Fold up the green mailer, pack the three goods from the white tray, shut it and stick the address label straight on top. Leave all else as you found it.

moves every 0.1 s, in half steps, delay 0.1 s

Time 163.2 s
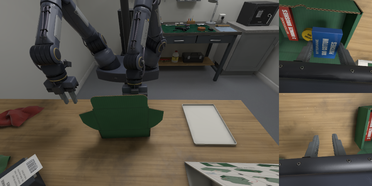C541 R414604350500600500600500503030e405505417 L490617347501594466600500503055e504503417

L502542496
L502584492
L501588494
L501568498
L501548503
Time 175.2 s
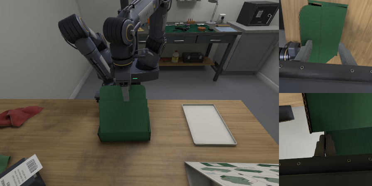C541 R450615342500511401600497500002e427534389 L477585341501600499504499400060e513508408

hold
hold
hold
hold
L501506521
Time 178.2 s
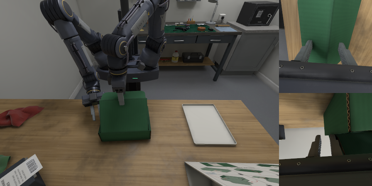C541 R444621338526545414596500529020e411520399 L476597348500600499504499400060e514506409

L502502501500500500490
L501516498500498500500e490504497
L502534496496498500500
L503548495474498498500
L502554496456498498500
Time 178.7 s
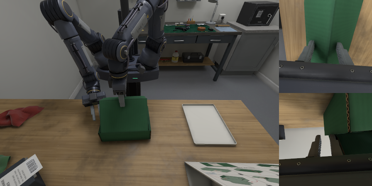C541 R444621338526545414596500529020e411520399 L476605348501599487505487401050e512506410

L502548505456500498500
L501538512461502498500
L501532512465500498500
L501530512467500499500
L499530511467500499500
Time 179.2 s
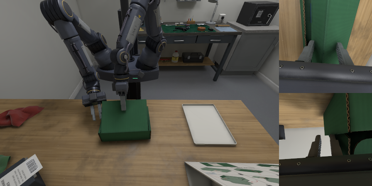C541 R444621338526545414596500529020e411520399 L476615351502589454504454411050e499502421

L499524511470500498500
L499512506483500498500
L499502502494500499500
hold
hold
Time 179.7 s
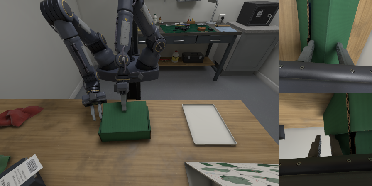C541 R444621338526545414596500529020e411520399 L476617352503583445504445417050e482505430

L500506504522500500507e574488448
L502508510546500502500e629488411
R489490503500498509500 L503506508549500505500
R470456505494496517510 L500506509543502504500
R452436489483496529500 L499508511535502502500
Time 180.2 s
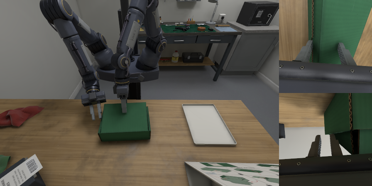C541 R441617338525544414595506530020e410516403 L476619353502597474505474404057e504505414

R445442467472494542500 L499512511533500501500
R439460444472494551500 L500518509535500502500
R436474431479496554500 L499520506534500504500
R435478426490498558500 L500514504525500504500
R437482427502498557500 L500506504
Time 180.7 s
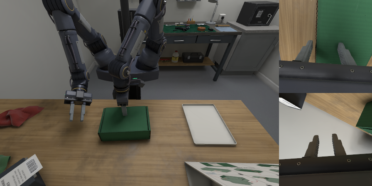C541 R424607322511535407578554530030e414513405 L476623354500600502505502400057e510513402

R438486428514498557500
R440488429523498555500
R445486433527496548500
R444486435527494539500
R458490451520496526500
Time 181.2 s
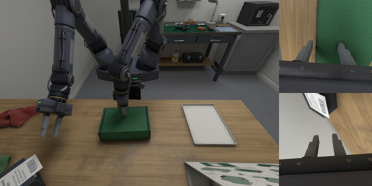C541 R407603302494554416544577547030e420514404 L476623354500600502505502400057e510513402

R482496482510500512500
hold
hold
R501500503
hold
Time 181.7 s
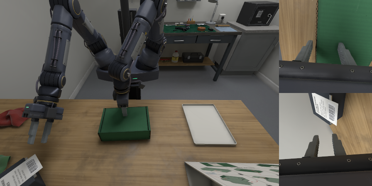C541 R405603300491558419540577550030e420515403 L476623354500600502505502400058e510513402

hold
R500500504
hold
hold
R502502501497500501500 L501494503
R500524500486498511500 L503466499
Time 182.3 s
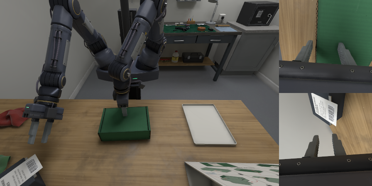C541 R405603300491557419540577550030e420515403 L476623354500600502505502400057e510513402

R498548499474498520500 L510436494500500500471
R499554497469500525500 L530438477498500499500
R497552496467500526500 L549456458
R490548488466500527500 L559472447497500501500
R480538478469500525500 L555484450496500500500
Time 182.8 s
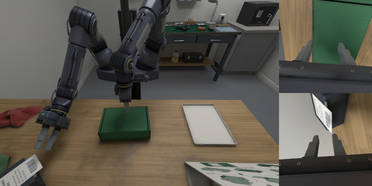C541 R404616299484533407523593529030e443537390 L483610347500600502505502400045e517510404

R471526469480500517500 L536490469
R466512465490500506470
R476502476496500503500
hold
hold
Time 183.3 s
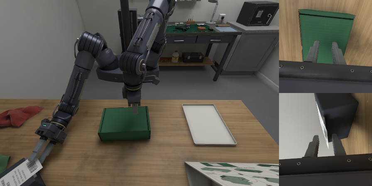C541 R397621291481518404513598516030e441550385 L489609342500600500505500400028e519511403

hold
hold
hold
hold
hold
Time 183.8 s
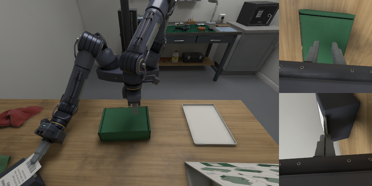C541 R397621291481518403512598516000e441549385 L489609342500600500505500400028e519511403

hold
R506474510507500495500
R512444515512500490500
R516426522513500489500
R511426517514500491500
